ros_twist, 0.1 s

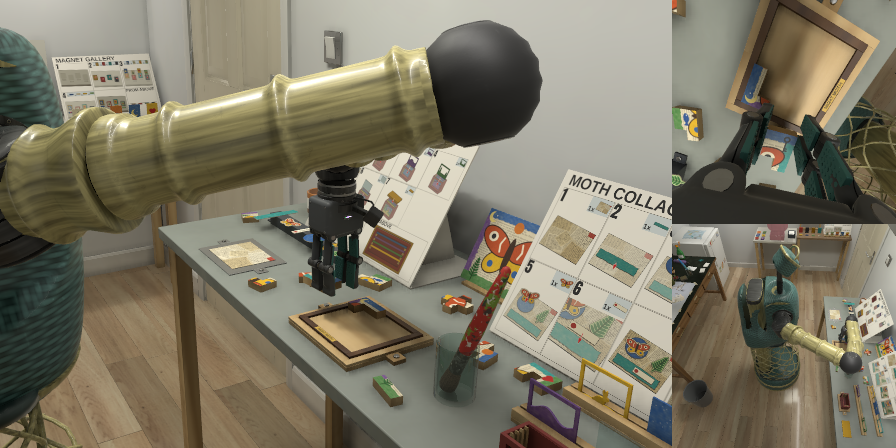R 577 -146 880, -1 1 -100, -100 -8 1, 39. Camera -67 -1032 1355, 56 76 -33, 81 -59 1

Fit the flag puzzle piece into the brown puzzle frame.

twist: {linear: {x: 0.062, y: -0.111, z: -0.002}, angular: {x: 0.01, y: -0.04, z: 1.26}}
gripper: {position: 0.033}
